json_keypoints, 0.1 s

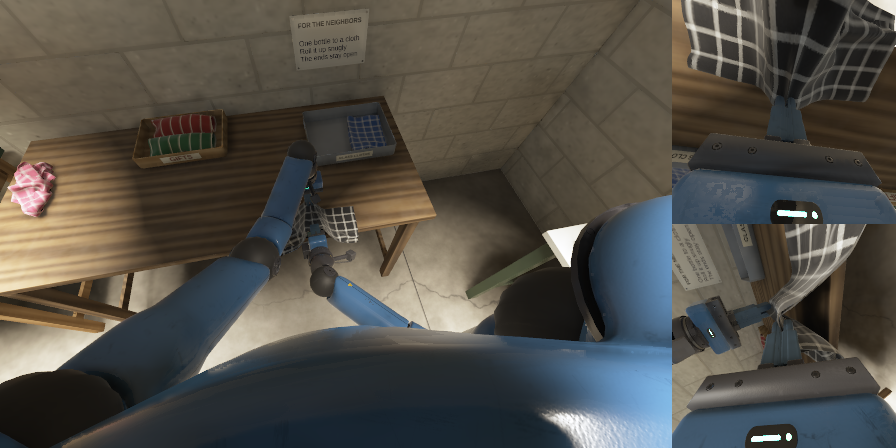R 486 -22 95, 90 0 -43, -43 0 -90, 3. L 604 -21 84, 0 0 -100, 0 100 0, 2. Base. Camera 94 -12 836, 47 -9 -88, -19 -98 0
{"right": {"points": [378.4, -22.0, 147.6, 491.4, -21.8, 105.7, 481.5, -21.8, 85.1]}, "left": {"points": [603.8, -20.6, 204.0, 603.7, -9.6, 84.0, 603.8, -31.8, 84.0]}, "base": [0.0, 0.0, 0.000]}

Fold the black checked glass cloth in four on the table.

{"right": {"points": [377.5, -35.0, 172.0, 490.1, -34.9, 129.3, 481.1, -34.8, 110.6]}, "left": {"points": [604.6, -33.5, 228.4, 604.6, -23.5, 108.4, 604.6, -43.5, 108.4]}, "base": [-0.1, 0.2, 0.000]}
